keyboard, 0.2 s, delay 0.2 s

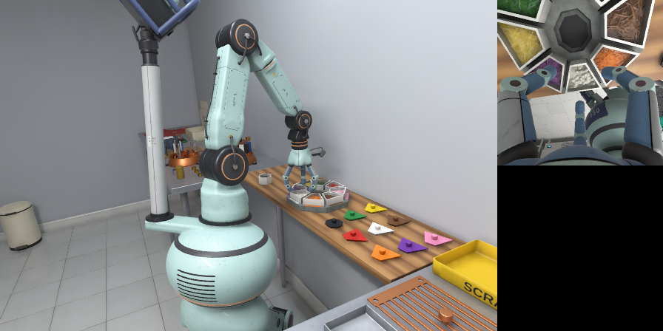R 164 440 1108, 1 100 0, -28 0 -96, 75, tips 0 -48 147, 39 22 146, -39 22 147. Camera 512, -3 29 96, 100 9 0

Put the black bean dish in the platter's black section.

> a25 w51 q4 x14 thumb 0 3 0 index -4 -2 0 middle 4 -2 0
